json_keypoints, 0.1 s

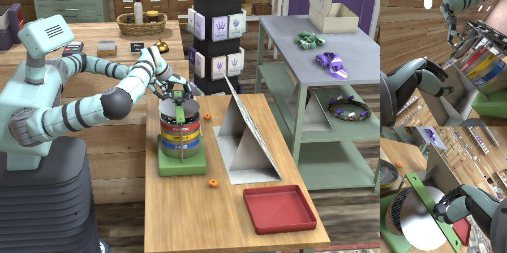R 551 2 1061, 0 0 -100, 97 26 0, 23, tips 13 22 104, 18 58 105, 3 57 105. L 502 231 964, 55 -61 -57, -39 42 -82, 22, tips 13 -22 104, 18 -57 105, 3 -56 105. Base. Camera 487 -1530 1847, 6 86 -51, 100 -7 -1
{"right": {"points": [550.6, 1.9, 1180.6, 530.2, -3.3, 1060.5, 571.7, 7.9, 1060.7], "thumb": [12.7, 22.0, 104.1], "index": [17.7, 57.9, 104.9], "middle": [3.0, 57.5, 104.7]}, "left": {"points": [436.0, 304.1, 1032.4, 493.4, 239.7, 946.4, 509.6, 222.1, 980.6], "thumb": [12.9, -22.3, 104.4], "index": [17.6, -56.7, 105.4], "middle": [3.4, -56.5, 105.1]}, "base": [0.0, 0.0, 0.000]}

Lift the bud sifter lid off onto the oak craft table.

{"right": {"points": [545.9, -47.0, 1181.9, 532.3, -50.4, 1061.9, 559.4, -43.0, 1061.9], "thumb": [13.8, 36.7, 100.2], "index": [17.1, 48.1, 102.1], "middle": [3.3, 52.7, 103.1]}, "left": {"points": [435.7, 303.4, 1032.7, 493.2, 239.1, 946.7, 509.4, 221.5, 980.8], "thumb": [12.8, -22.3, 104.4], "index": [17.6, -56.2, 105.4], "middle": [3.4, -57.1, 105.2]}, "base": [0.0, -0.1, 0.000]}
